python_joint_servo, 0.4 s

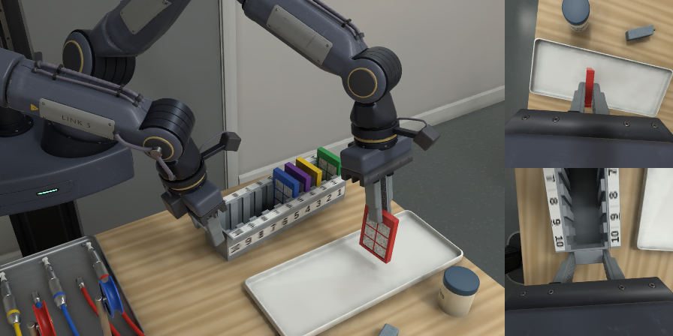R joints -43 81 19 46 -21 64 -50, 420 320 881, -9 24 -97, 94 33 0, 43. L joints 26 38 -17 63 0 55 -20, 528 575 936, 23 8 -97, 33 -94 0, 11. Torso joints 502. Camera 1086 173 1486, -77 26 -58, 32 95 0
right.servo_j([-0.752, 1.407, 0.334, 0.795, -0.374, 1.117, -0.873])
right.gripper.move(0.043)
left.servo_j([0.462, 0.656, -0.295, 1.100, -0.008, 0.952, -0.355])
left.gripper.move(0.011)
torso.move(0.502)

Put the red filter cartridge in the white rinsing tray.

right.servo_j([-0.752, 1.408, 0.334, 0.791, -0.374, 1.121, -0.873])
right.gripper.move(0.034)
left.servo_j([0.466, 0.660, -0.293, 1.104, -0.007, 0.943, -0.358])
left.gripper.move(0.000)
